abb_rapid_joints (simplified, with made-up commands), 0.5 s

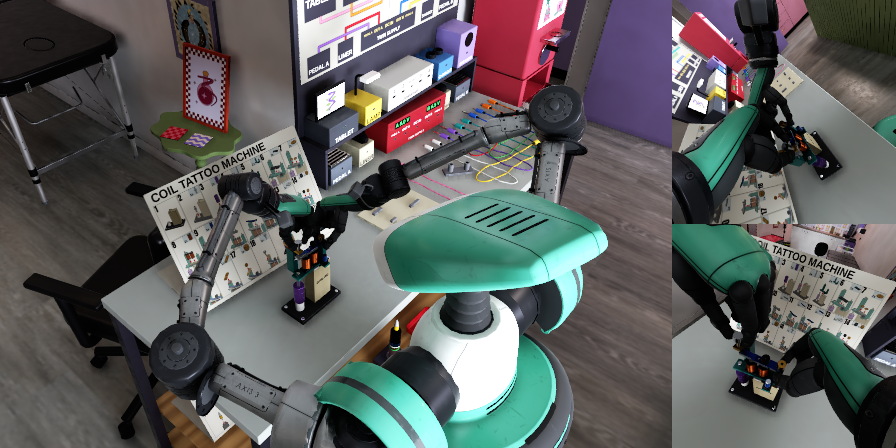R joints -14 132 15 128 87 -17 76, 466 -148 1061, 2 44 -90, 100 4 4, 3, tips 16 34 124, 16 59 126, 7 45 63, -10 43 56, -22 42 51. L joints 95 22 -73 84 110 -74 -33, 463 -73 1110, -1 -4 -100, 10 99 -4, 6, tips 15 -32 125, 16 -61 126, 7 -45 72, -10 -40 65, -21 -40 58. Torso joints 278. Base. Camera -223 566 1950, 51 -56 -65, -74 -67 0
T_ROB_R: MoveAbsJ [-14.5,132.3,15.2,128.2,86.7,-17.0,76.5], v10, fine, tool0;
T_ROB_R: g_MoveTo 3.2;
T_ROB_R: Set_thumb [15.7,33.8,124.4];
T_ROB_R: Set_index [16.4,58.7,125.8];
T_ROB_R: Set_middle [6.9,45.2,62.6];
T_ROB_R: Set_ring [-10.1,42.9,56.1];
T_ROB_R: Set_little [-21.7,41.6,51.2];
T_ROB_L: MoveAbsJ [95.1,21.5,-73.1,84.2,109.6,-73.5,-33.1], v10, fine, tool0;
T_ROB_L: g_MoveTo 5.8;
T_ROB_L: Set_thumb [15.1,-32.2,124.6];
T_ROB_L: Set_index [15.8,-61.2,125.9];
T_ROB_L: Set_middle [6.8,-44.9,71.5];
T_ROB_L: Set_ring [-10.2,-40.4,64.6];
T_ROB_L: Set_little [-21.2,-40.0,57.8];
Set_torso [277.9];
Set_base [0.0,0.0,0.0];

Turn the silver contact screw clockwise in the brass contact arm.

T_ROB_R: MoveAbsJ [-14.4,132.3,15.2,128.2,86.9,-17.0,76.4], v10, fine, tool0;
T_ROB_R: g_MoveTo 0.0;
T_ROB_R: Set_thumb [19.4,56.7,116.6];
T_ROB_R: Set_index [19.9,35.8,115.8];
T_ROB_R: Set_middle [6.8,45.2,62.5];
T_ROB_R: Set_ring [-10.2,43.0,55.6];
T_ROB_R: Set_little [-21.1,40.8,51.2];
T_ROB_L: MoveAbsJ [95.1,21.6,-73.1,84.3,109.6,-73.5,-33.1], v10, fine, tool0;
T_ROB_L: g_MoveTo 10.6;
T_ROB_L: Set_thumb [14.8,-28.9,124.7];
T_ROB_L: Set_index [15.6,-64.8,126.0];
T_ROB_L: Set_middle [5.8,-43.9,74.5];
T_ROB_L: Set_ring [-10.2,-40.4,65.6];
T_ROB_L: Set_little [-21.2,-39.0,58.8];
Set_base [0.1,0.0,0.0];
